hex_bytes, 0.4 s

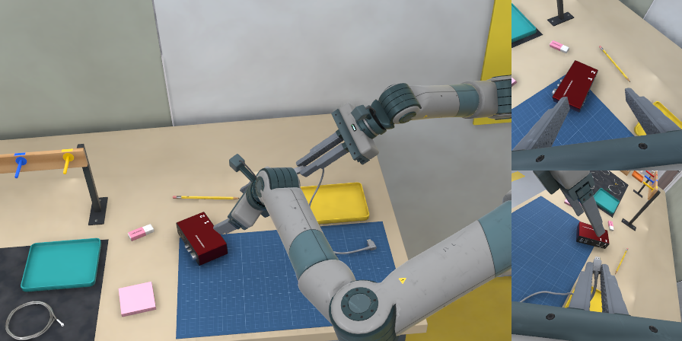R 53 1042 1234, -80 60 -5, -30 -32 90, 14. L -113 1093 1157, -40 74 54, 54 -28 79, 99. Camera 1231, -4 65 76, 100 6 0

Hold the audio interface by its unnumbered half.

800800800800800800FFD8296668C56EC946B35248
